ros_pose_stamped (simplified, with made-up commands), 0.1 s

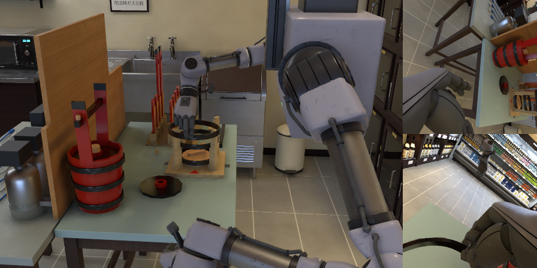R 349 -434 232, 0 5 -100, 3 100 5, 0, tips 14 37 124, 21 52 126, 5 52 125, -12 42 56, -28 39 51. L 278 162 214, -29 -95 -8, -72 17 67, 96, tips 15 12 123, 26 -105 124, 5 -106 125, -16 -106 122, -40 -102 103. Base. Camera 177 979 795, 9 -93 -37, -100 -9 0
right_pose: {position: {x: 0.3490, y: -0.4341, z: 0.2317}, orientation: {x: 0.014, y: 1.000, z: 0.023, w: 0.001}}
right_gripper: {position: 0.0000}
right_thumb: {thumb_x: 0.0144, thumb_y: 0.0373, thumb_z: 0.1236}
right_index: {index_x: 0.0208, index_y: 0.0522, index_z: 0.1255}
right_middle: {middle_x: 0.0050, middle_y: 0.0518, middle_z: 0.1246}
right_ring: {ring_x: -0.0117, ring_y: 0.0422, ring_z: 0.0557}
right_little: {little_x: -0.0275, little_y: 0.0391, little_z: 0.0510}
left_pose: {position: {x: 0.2781, y: 0.1624, z: 0.2137}, orientation: {x: 0.621, y: -0.395, z: 0.178, w: 0.653}}
left_gripper: {position: 0.0960}
left_thumb: {thumb_x: 0.0151, thumb_y: 0.0120, thumb_z: 0.1231}
left_index: {index_x: 0.0259, index_y: -0.1055, index_z: 0.1244}
left_middle: {middle_x: 0.0050, middle_y: -0.1062, middle_z: 0.1253}
left_ring: {ring_x: -0.0161, ring_y: -0.1063, ring_z: 0.1217}
left_little: {little_x: -0.0397, little_y: -0.1021, little_z: 0.1032}
base: {forward: 0.0000, left: 0.0000, turn_left: 0.000}

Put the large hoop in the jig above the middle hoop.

right_pose: {position: {x: 0.3497, y: -0.4853, z: 0.2427}, orientation: {x: -0.004, y: 1.000, z: 0.023, w: 0.001}}
right_thumb: {thumb_x: 0.0200, thumb_y: 0.0737, thumb_z: 0.1038}
right_index: {index_x: 0.0189, index_y: 0.0304, index_z: 0.1146}
right_middle: {middle_x: 0.0050, middle_y: 0.0349, middle_z: 0.1145}
right_ring: {ring_x: -0.0116, ring_y: 0.0422, ring_z: 0.0557}
right_little: {little_x: -0.0273, little_y: 0.0392, little_z: 0.0509}
left_pose: {position: {x: 0.2778, y: 0.1627, z: 0.2138}, orientation: {x: 0.621, y: -0.395, z: 0.178, w: 0.653}}
left_thumb: {thumb_x: 0.0150, thumb_y: 0.0120, thumb_z: 0.1231}
left_index: {index_x: 0.0259, index_y: -0.1054, index_z: 0.1244}
base: {forward: 0.0001, left: -0.0001, turn_left: 0.000}
